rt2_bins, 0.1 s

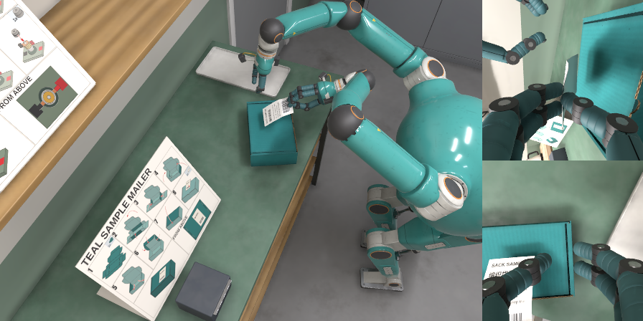R 640 -139 172, 18 -2 -98, 21 -98 5, 23, tips 0 -20 145, 12 20 147, -12 20 147. L 518 -83 161, 92 21 -35, -34 -8 -94, 0, tips 0 7 145, 12 -7 146, -12 -6 147. Base. Camera 484 869 1199, 13 -56 -82, -98 -17 -4

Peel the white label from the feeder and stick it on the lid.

0 128 128 128 128 128 128 209 128 128 128 128 128 128 128 128 128 128 128 128 128 128 128 255 128 128 128 128 128 128 128 128 128 128 128 128
